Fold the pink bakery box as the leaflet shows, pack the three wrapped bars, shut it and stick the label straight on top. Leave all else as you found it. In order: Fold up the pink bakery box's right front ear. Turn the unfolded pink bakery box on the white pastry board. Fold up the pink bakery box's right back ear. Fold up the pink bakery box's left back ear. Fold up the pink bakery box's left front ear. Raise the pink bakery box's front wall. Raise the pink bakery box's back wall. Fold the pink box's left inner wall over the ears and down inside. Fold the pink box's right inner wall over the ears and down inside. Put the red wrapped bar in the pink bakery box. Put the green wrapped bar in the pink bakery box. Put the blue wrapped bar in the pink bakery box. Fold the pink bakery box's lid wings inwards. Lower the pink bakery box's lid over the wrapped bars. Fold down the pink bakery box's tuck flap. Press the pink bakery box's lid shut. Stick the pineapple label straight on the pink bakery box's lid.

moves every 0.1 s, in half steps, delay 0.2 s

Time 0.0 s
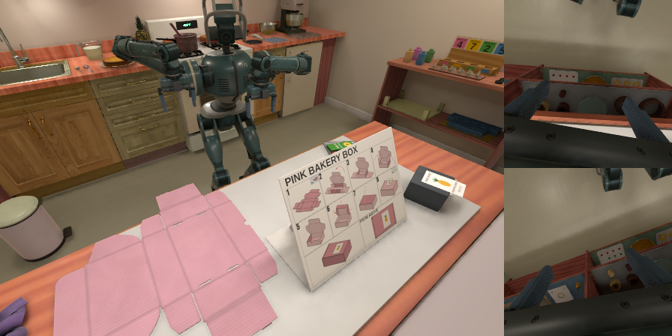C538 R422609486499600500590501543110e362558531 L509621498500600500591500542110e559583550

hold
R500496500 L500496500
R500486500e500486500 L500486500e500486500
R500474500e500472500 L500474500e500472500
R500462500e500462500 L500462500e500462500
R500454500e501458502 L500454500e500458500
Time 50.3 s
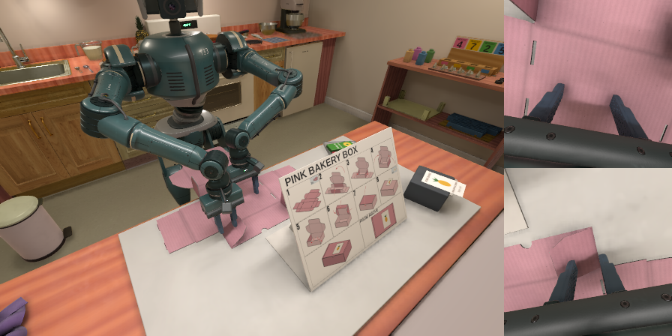C538 R479649361507599488415500447034e407568384 L493654401511598482415500448070e533576464

R502516499
hold
hold
hold
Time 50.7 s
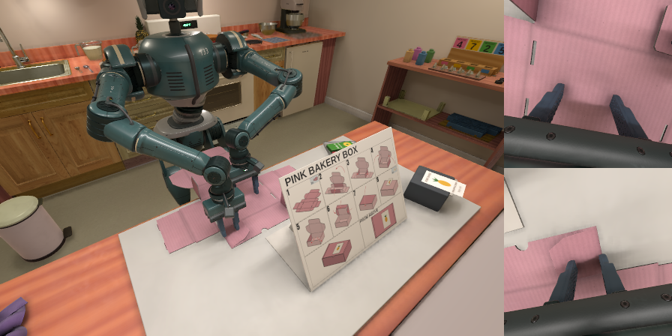C538 R479654362508599488415500447034e408571384 L493654401511598482415500448070e533576464

hold
R500508497
R498490497
R492468493
R481446485
R467438477
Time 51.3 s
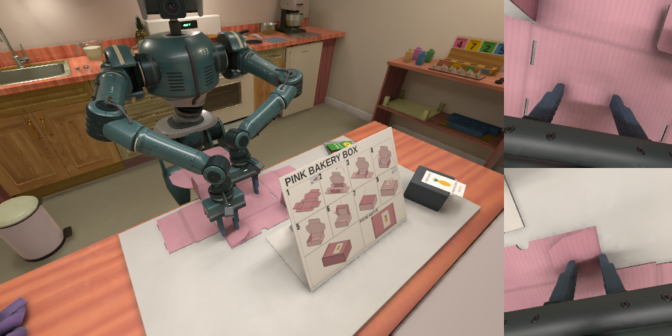C538 R479652362508599488415500447034e408570384 L493654401511598482415500448070e533576464

R457448470
R460458465
R497462460496500498500
R540464460491500495500
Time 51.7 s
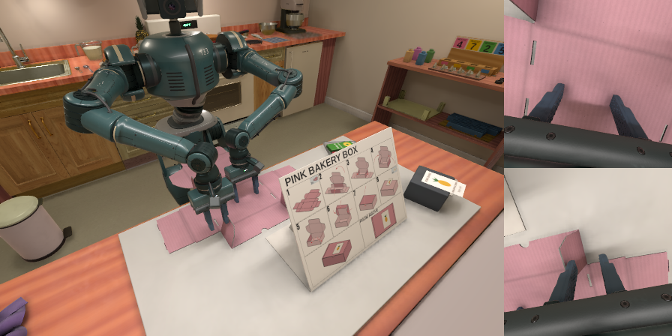C538 R471639356508599488415500447034e399563382 L493654401511598482415500448070e533576464

R561480458490500493500
R558498458490500493500
R536504472
R514502489
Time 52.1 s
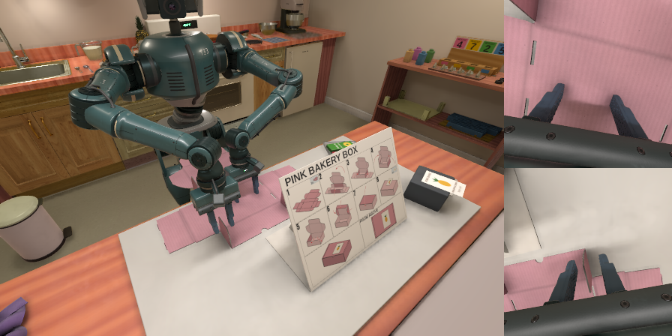C538 R479633348512598482415500447034e403562383 L493654401511598482415500448070e533576464

hold
hold
R500526493500500500466 L500520503
R500546487
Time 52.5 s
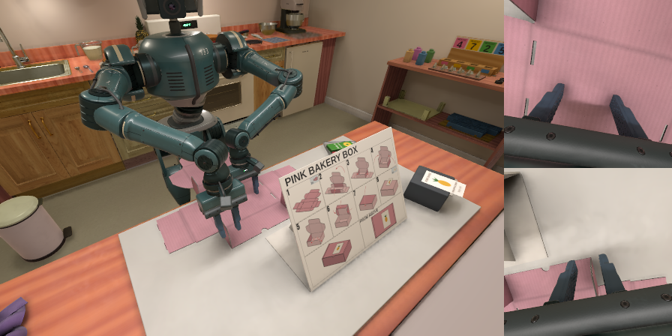C538 R482633346513597480415500447034e408563384 L493654401511598482415500448070e533576464

R501552492500502500500
R500546497
R498538501
R497530502
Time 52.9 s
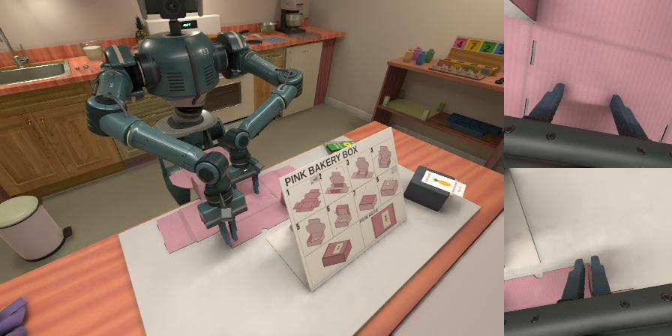C538 R482640344513597480415500448011e409567384 L493654401511598482415500448070e533576464

R495518509e493498498
R489506519e485486494
R489492519
R487486520
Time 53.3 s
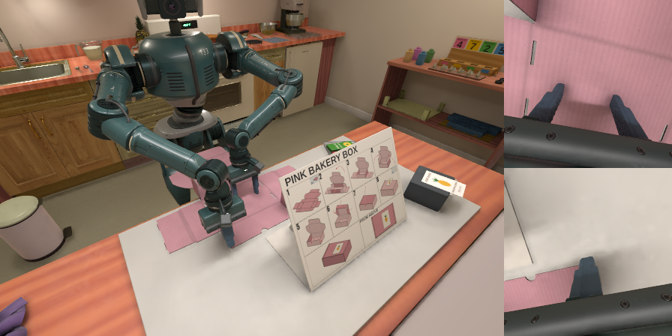C538 R481647346513597479415500448000e409569384 L493654401511598482415500448070e533576464

R484478525
R478472534
R471470548
R465474560
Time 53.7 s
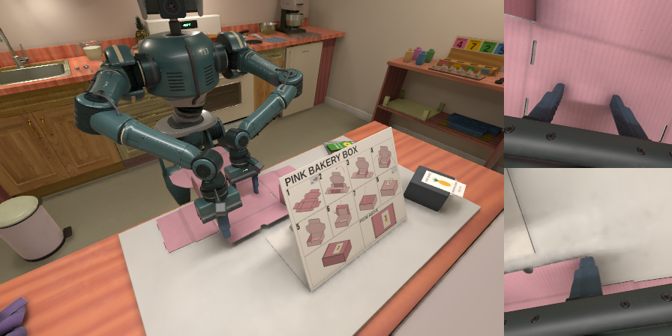C538 R478641350513597479414500448000e404565383 L493654401511598482415500448070e533576464

R460486566
R458502567
R462514562
R466522551 L501520502
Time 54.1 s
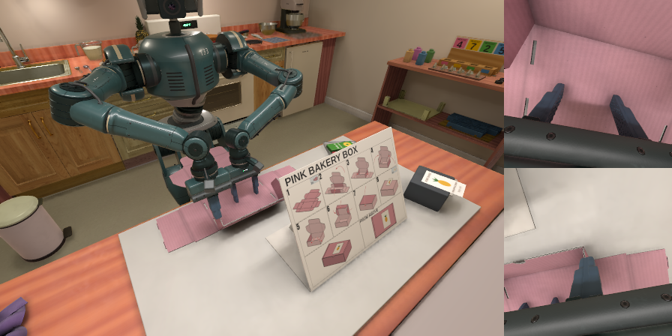C538 R471635363514597478414501448000e394558381 L493654401511598482415500448070e533576464

R477522535
R486518521
hold
R495514506
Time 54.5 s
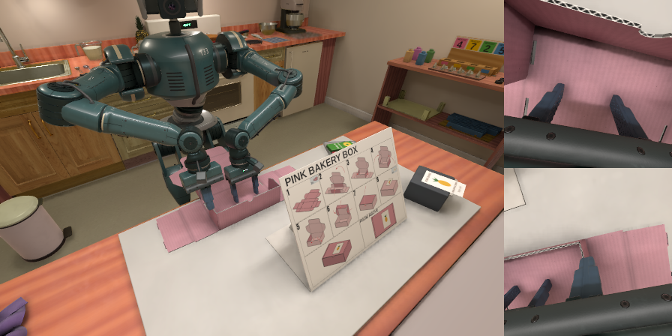C538 R465638372514597478415501448000e388558381 L493654401511598482415500448070e533576464

hold
hold
L504482505501498502480
L504446512
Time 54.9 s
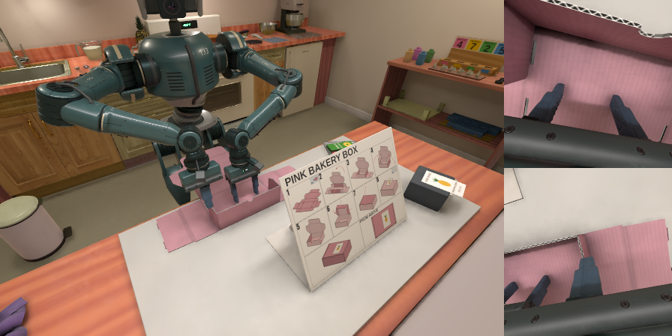C538 R464638374513597479415501448000e387558381 L493654401511598482415500448070e533576464

L499412528
L495408552498500494500
L502428574493502480500
L511454593489502466500
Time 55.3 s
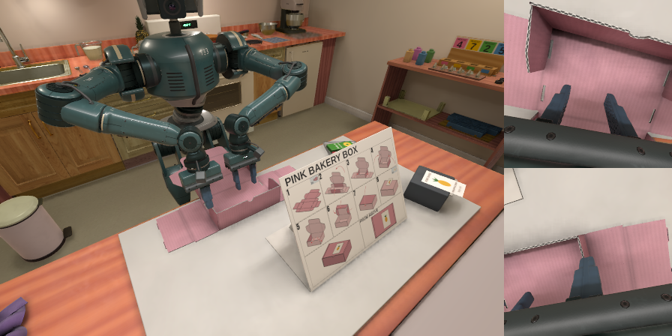C538 R464638373513597480415501448000e387558381 L493643404511598482415500447051e537570466

L520486601486504458500
L526516593480504457500
L523546560474506462500
L512568526468508469500
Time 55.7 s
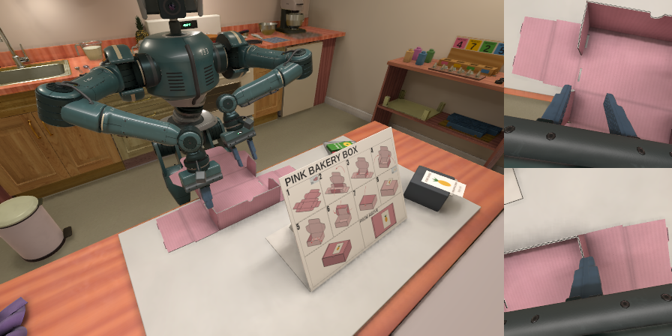C538 R464638373513597480415501448000e387558381 L496633426535589471416517449050e541561471

L504566505470508478500
L499552498476506485500
L500528497488504494500
hold
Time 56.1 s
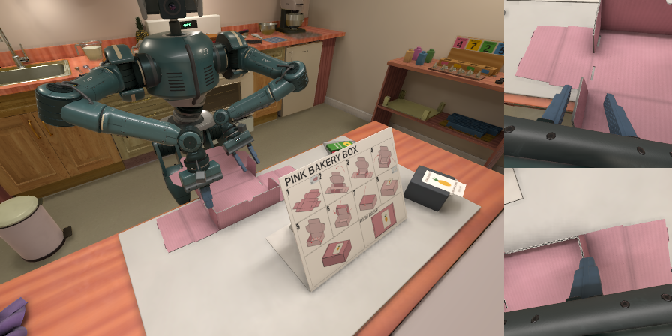C538 R464638373513597480415501448000e387558381 L498646432550571451417523448050e537571467

L502502499500500500500
L500502500
hold
L500500500502500499463
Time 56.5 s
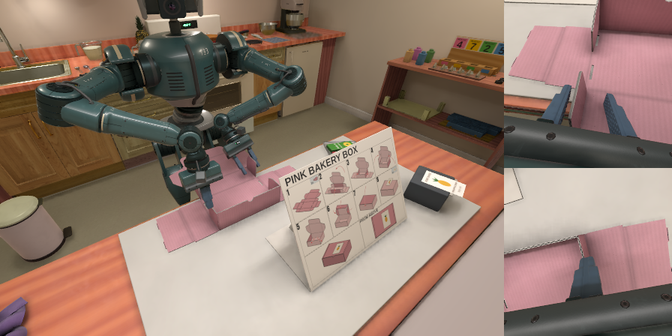C538 R464638373513597480415501448000e387558381 L498648431551569448417522448050e536574466

L498500504502502499500e499492496
L498500507500504500500
hold
hold
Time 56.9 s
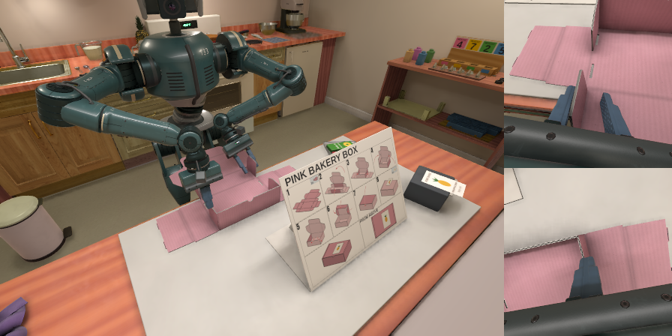C538 R464638373513597480415501448000e387558381 L498648432550569448417523450035e535574465

hold
hold
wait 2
L500500500500500500496
hold
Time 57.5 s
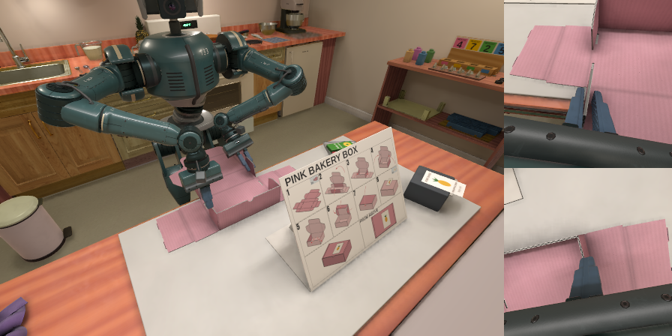C538 R464638373513597480415501448000e387558381 L498648433550569447416523450013e535573465

L502502499500500500497
hold
L500502500501500502497
hold
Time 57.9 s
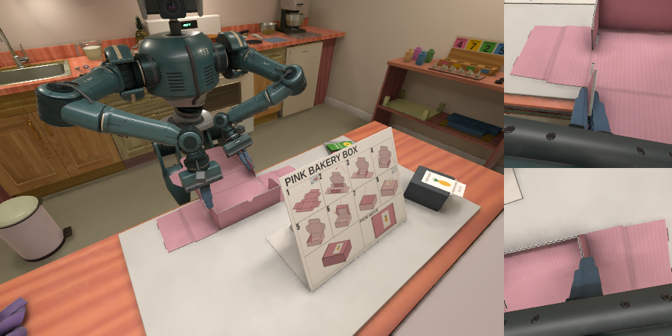C538 R464638373513597480415501448000e387558381 L498648433550569447416522450003e535573465

L502502499504500502500
L503502498509500508505
L508502494522500519500
L513502490538498534500
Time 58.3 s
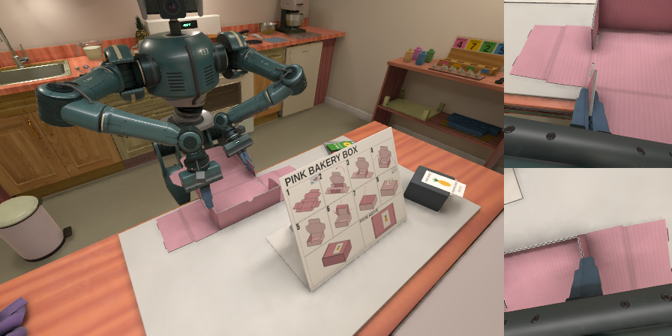C538 R464638373513597480415501448000e387558381 L498648433550569447416522450002e536573466

L516504488550496545500
L519506485556492553500
L521510484560488555500
L522514483563486555500
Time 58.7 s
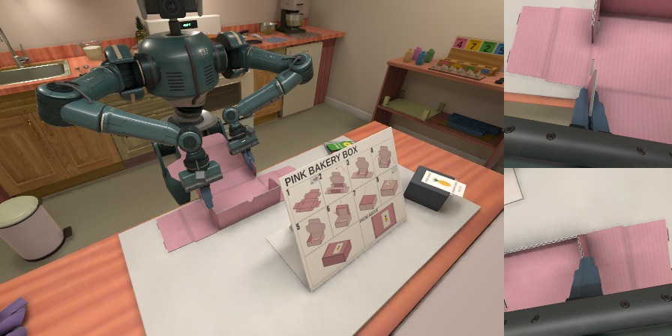C538 R464638373514597480415501448000e387558381 L499647431536586463413516453002e544565475

L519520483563486550500
L516524485560492539500
L513526487557498532500
L508528491552500528500
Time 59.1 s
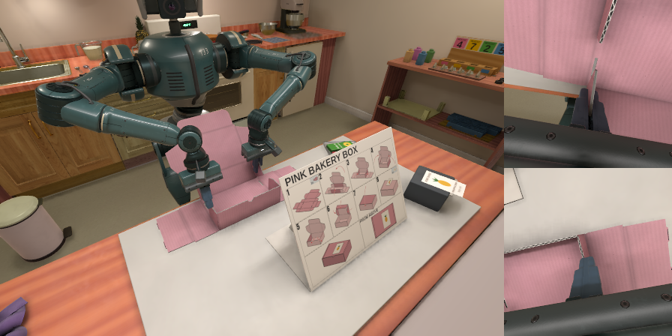C538 R464638374513597480415501448000e387558381 L503645427492599514414500449002e546566477

L506530495545500526500
L504530499539500521500
L501528502531502517500
L499530506520502510500
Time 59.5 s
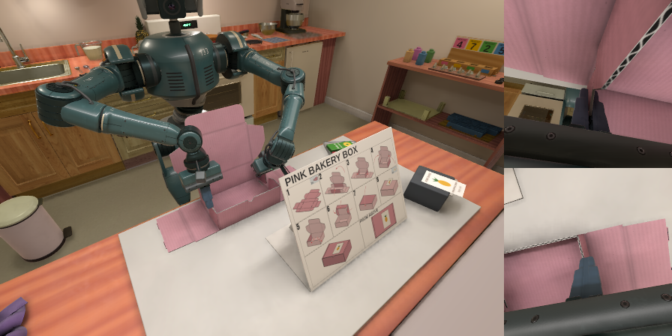C538 R464638374513597480415501448000e387558381 L505647423469580551414499448002e533577464

L498532507
R494492495500500503500 L499532508503500500500
R481466492504500505500e480472503
R451462485510500507500 L499532508503500500500
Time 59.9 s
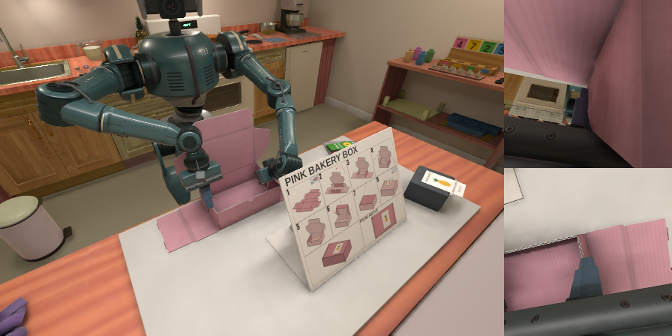C538 R464638374514597480415501448000e387558381 L506648422463569562414500449002e522584458

R413484479519500511500
R389504474524500515500
R382510475525500516500
R382510475525500516500
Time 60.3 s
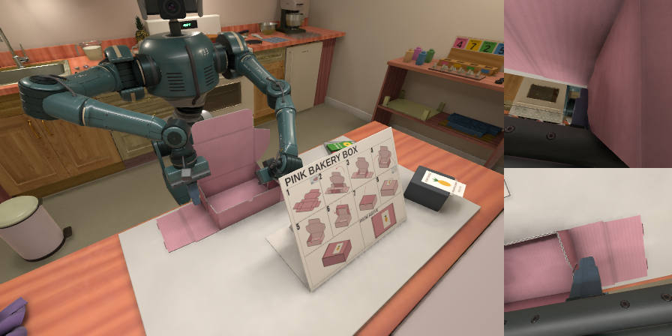C538 R452633371508599487415500448000e377555382 L506648422463569562414499449002e523584458

R385510475525500516500
R400508478521500514500e448500517
R418506482517500512500
R449504486512500509500
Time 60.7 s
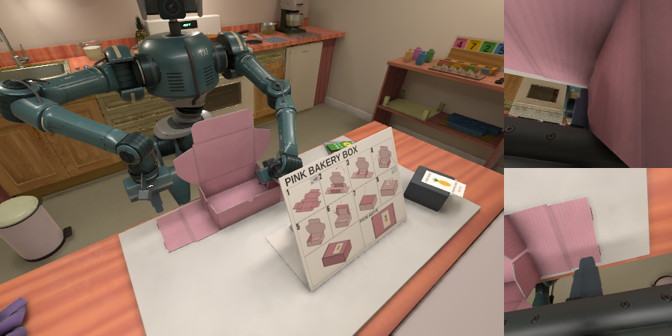C538 R426634367497600506414501448000e360558385 L506648422463569562414500449002e523584458

hold
R500502497
hold
hold
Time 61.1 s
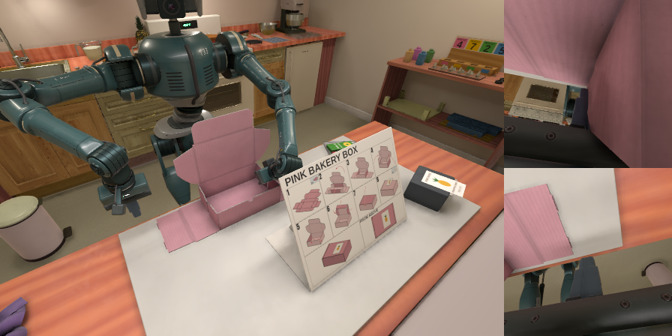C538 R413635365492598515414501448000e355558387 L506648422463569562414500449002e523584458

hold
hold
R505502496
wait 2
R503506498500500500534
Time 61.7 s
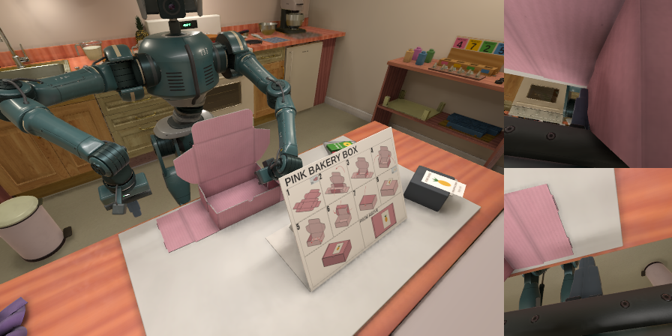C538 R414635365491598515414500448000e355558387 L506648422463569562414500449002e523584458

R503534498 L497524510
R502566499 L497520510
R503580500 L497518510
R501576502
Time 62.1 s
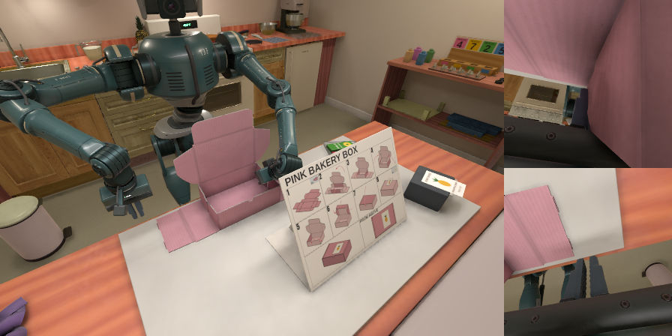C538 R414638365492599515414500448012e355559387 L506648422463570561414500449002e523584458

R501560502
R503542500
R512524506
R519508511
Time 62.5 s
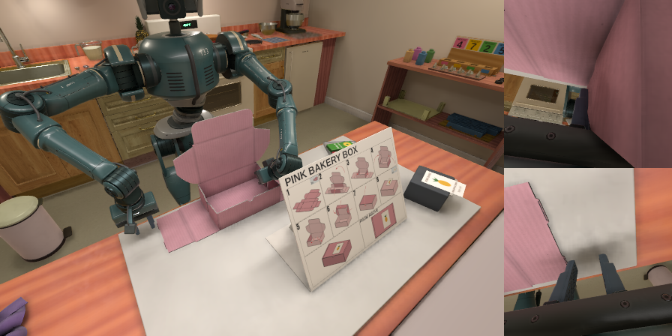C538 R414653365491598515415500448034e359565385 L506648422463570561414500449002e524583458

R519500511504498499500
R512492509509498498500
R512478509510500497500
R517466509513500497500
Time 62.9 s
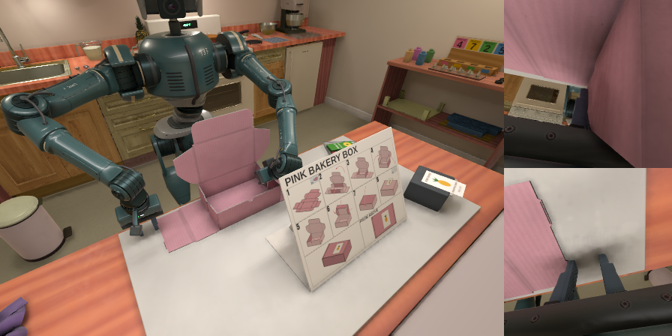C538 R416655366490598515414499448033e361566384 L506648422463570561414500449002e524583458

R525458513516498498500
R535454519519498495500e521484494
R548456526524498492500
R557464535530498487500 L495518506
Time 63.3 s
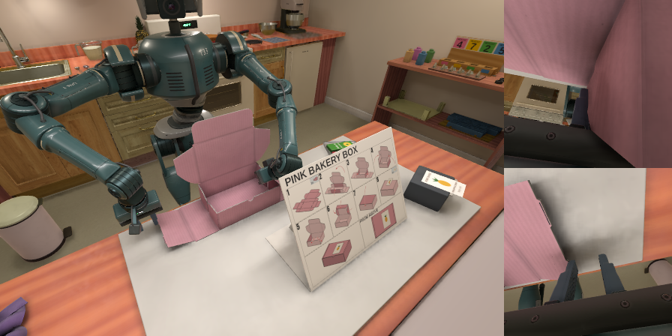C538 R417649367490597523415503448033e362564384 L506648422463570561414500449002e524583458

R565482538534496479500
R566504540536496475500
R555524536532496476500
R541526524525496481500
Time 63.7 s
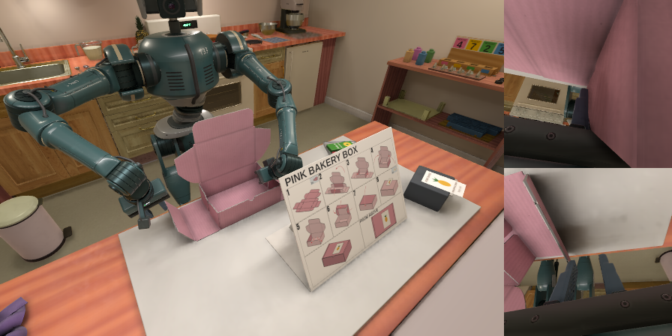C538 R427640372498591542417522449034e367563383 L506648423464570562414500449002e523583458

R512548506510498500500
R487566490495498519500
R487548490493498518500
hold
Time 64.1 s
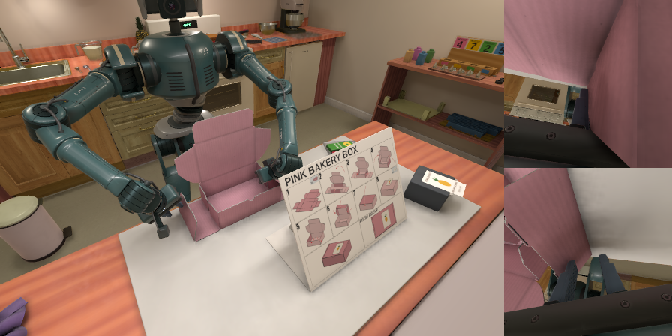C538 R435647378506582557421539452034e373571382 L506648423463570562414500449002e524583458

hold
hold
R501498502500500500500
R505488504504500499500
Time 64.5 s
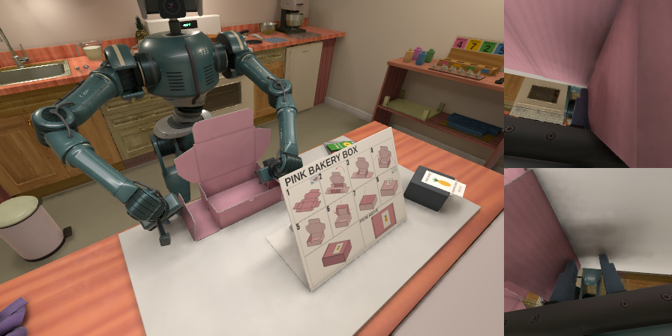C538 R433652376500584555419532451034e376573382 L506648423463570562414500449002e524583458

R512472509510498493500
R520460513513498485500
R529456518517498482500
R539456525517496482500
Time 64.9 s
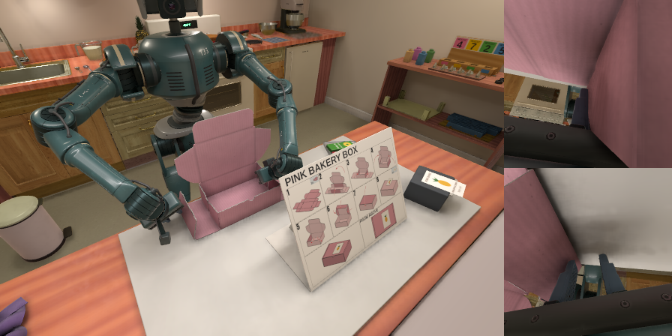C538 R434649377501582557420535452034e376573382 L506648423463570562414500449002e524583458

R547462532513496487500
R552468535508496497500
R556478537503496508500e545484496
R558488539500496513500
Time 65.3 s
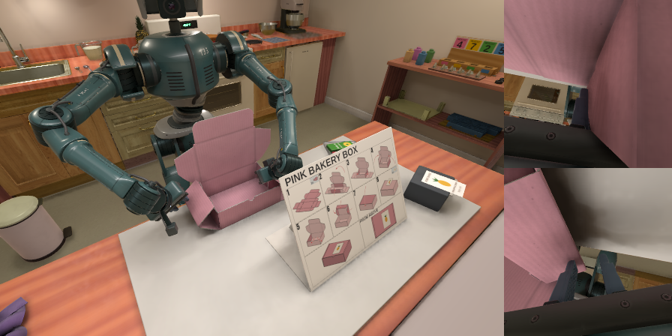C538 R442640382510575566426550455034e376572382 L506648423464570562414500449002e524583458

R554502537500496513500
R544512532500498513500
R525514519
R509508505
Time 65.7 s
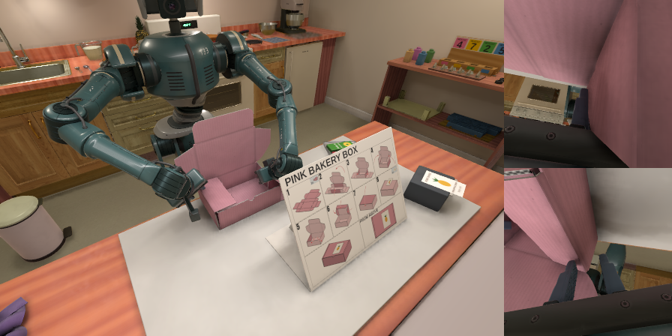C538 R454636389504575566424546454034e387570381 L506648423464570562414500449002e523583458

hold
R500502497
R500504497500498503500
R500516497494498512500
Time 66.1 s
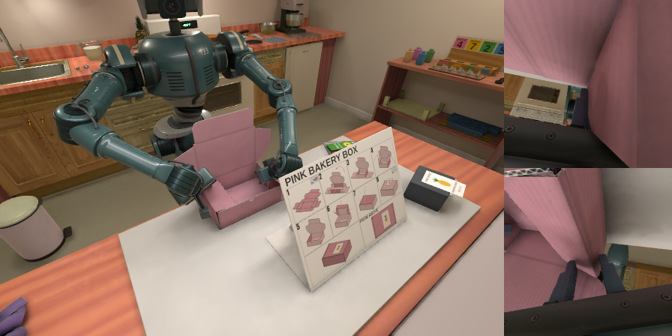C538 R457637392502575566423543453034e391571381 L506648423464570562414500449002e524583458

R502530499487500525500
R500538497480500536500
R499540498476500541500
R496534495476500538500
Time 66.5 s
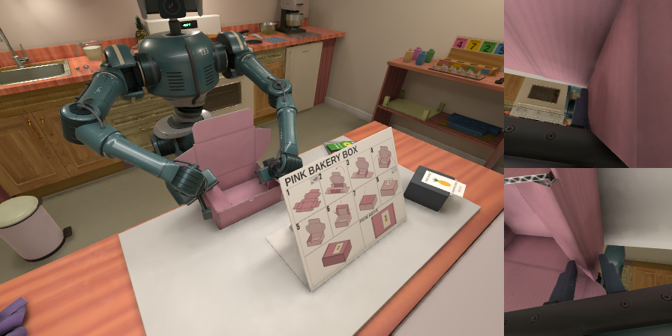C538 R458640392494577563420534451034e396570381 L506648423464570562414500449002e523583458

R494528495482500532500
R495516494489500519500
hold
hold
